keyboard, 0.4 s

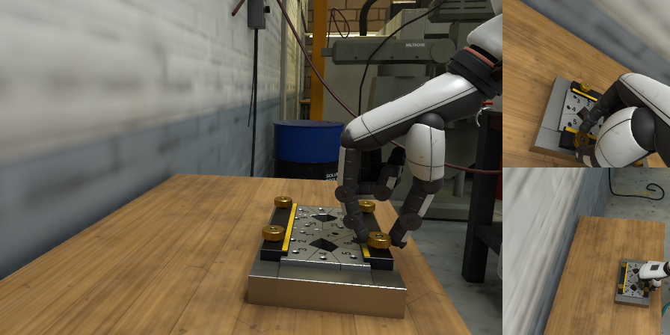R 157 169 446, -3 100 1, -91 -3 41, 8, tips 14 46 177, 23 87 178, 10 63 98, -14 59 89, -30 58 80. Base. Camera 243, 0 20 98, 100 -1 0

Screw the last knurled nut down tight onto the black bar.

> z7 thumb 0 -17 3 index -3 17 3
